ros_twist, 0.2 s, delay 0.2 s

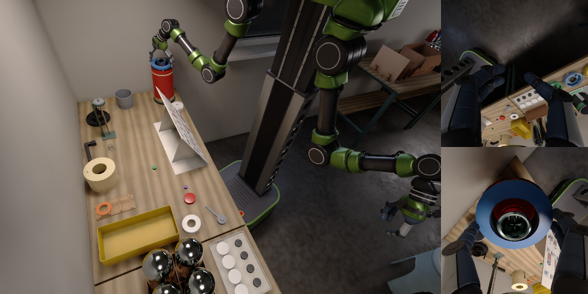R 207 -709 274, 0 0 -100, -61 80 0, 119, tips 0 -69 146, 12 67 147, -12 67 147. L 163 665 354, 0 0 -100, 82 57 0, 32, tips 0 25 145, 12 -24 146, -12 -24 146. Base. Camera 859 510 1041, -49 -46 -74, -76 64 11

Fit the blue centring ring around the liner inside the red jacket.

right_twist: {linear: {x: -0.004, y: 0.000, z: -0.013}, angular: {x: 0.00, y: 0.00, z: 0.00}}
right_gripper: {position: 0.105}
right_thumb: {thumb_x: 0.000, thumb_y: 0.000, thumb_z: 0.000}
right_index: {index_x: 0.000, index_y: 0.000, index_z: 0.000}
right_middle: {middle_x: 0.000, middle_y: 0.000, middle_z: 0.000}
left_twist: {linear: {x: 0.000, y: 0.000, z: 0.000}, angular: {x: 0.00, y: 0.00, z: 0.00}}
left_gripper: {position: 0.032}
left_thumb: {thumb_x: 0.000, thumb_y: 0.000, thumb_z: 0.000}
left_index: {index_x: 0.000, index_y: 0.000, index_z: 0.000}
left_middle: {middle_x: 0.000, middle_y: 0.000, middle_z: 0.000}
cmd_vel: {linear: {x: 0.000, y: 0.000}, angular: {z: 0.00}}
